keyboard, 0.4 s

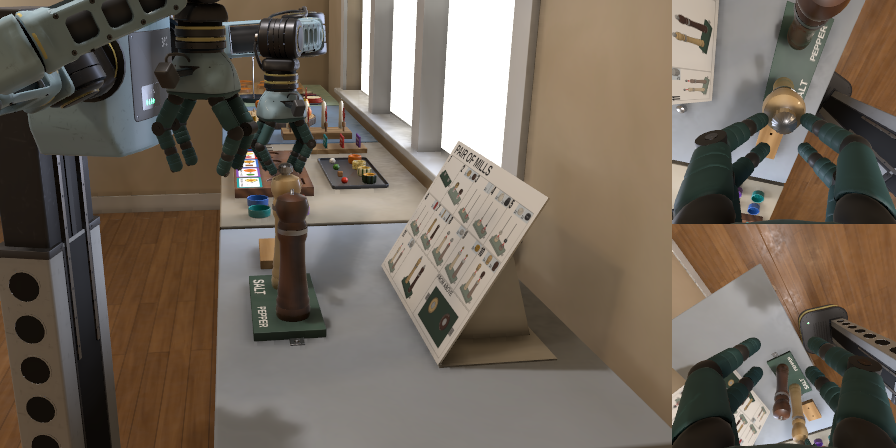R -160 200 873, 0 100 0, -95 0 32, 48, tips 18 -32 131, 19 32 131, -19 32 131, -19 -32 131. L -95 294 1259, 0 100 0, -91 0 -42, 32, tips 18 25 131, 19 -24 131, -19 -24 131, -19 24 131. Base. Camera 542, 0 31 95, 100 -1 0

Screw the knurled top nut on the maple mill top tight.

R> x1 L> a7 s12 q46
